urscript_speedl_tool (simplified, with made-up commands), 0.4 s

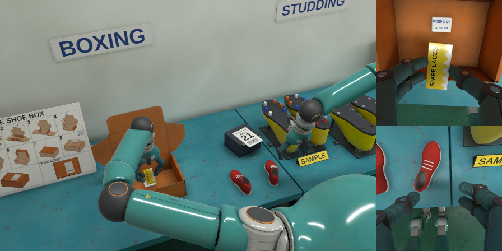R 327 809 890, -8 97 23, 95 0 31, 55, tips 0 -37 145, 12 35 147, -12 36 147. L -187 823 829, -4 99 12, 95 0 33, 30, tips 0 22 145, 12 -23 147, -12 -28 146. Base. Camera 949, -3 59 80, 100 6 0

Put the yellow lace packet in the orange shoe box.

right: speedl(in_tool([0.000, 0.000, 0.000, 0.00, 0.00, 0.00]), a=5)
right: rq_move(144)
right: set_thumb([0.000, 0.000, 0.000])
right: set_index([0.000, 0.000, 0.000])
right: set_middle([0.000, 0.000, 0.000])
left: speedl(in_tool([0.010, 0.001, 0.031, 0.00, 0.00, 0.00]), a=5)
left: rq_move(224)
left: set_thumb([0.000, 0.000, 0.000])
left: set_index([0.000, 0.000, 0.000])
left: set_middle([0.000, 0.000, 0.000])
set_base([0.000, 0.000, 0.000])
